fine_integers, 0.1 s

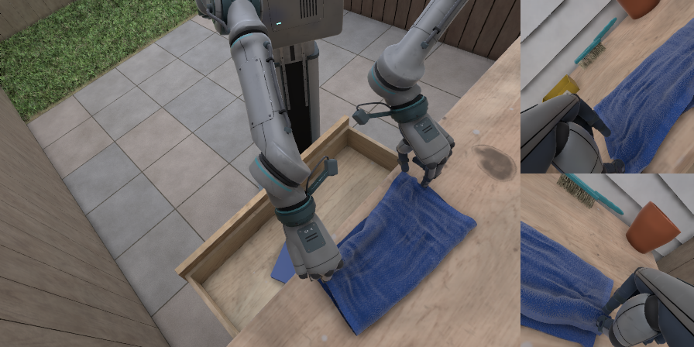R 761 -76 213, 1 -1 -100, 95 30 0, 0, tips 16 45 121, 16 61 122, 6 34 73, -8 29 64, -17 32 56. L 607 151 210, 3 2 -100, -90 -44 -4, 16, tips 14 -23 122, 15 -73 123, 7 -35 84, -9 -31 76, -18 -32 69. Camera 938 -114 799, -57 -8 -82, 12 98 -17
76051,-7648,21298,18520,25214,-104,0,1591,4541,12091,1621,6075,12201,648,3433,7281,-821,2896,6411,-1698,3150,5594,60745,15140,20988,-26364,16459,-202,1617,1444,-2258,12188,1504,-7255,12285,674,-3495,8431,-855,-3101,7632,-1819,-3193,6898

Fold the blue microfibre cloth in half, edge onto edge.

75912,-7471,21293,18517,25217,-109,0,1802,6567,11081,1942,3977,11484,697,3338,7037,-865,2929,6305,-1602,3118,5704,60529,15135,20875,-26504,16224,-339,1713,1462,-2181,12193,1512,-7338,12319,672,-3575,8621,-858,-3129,7708,-1769,-3243,7029
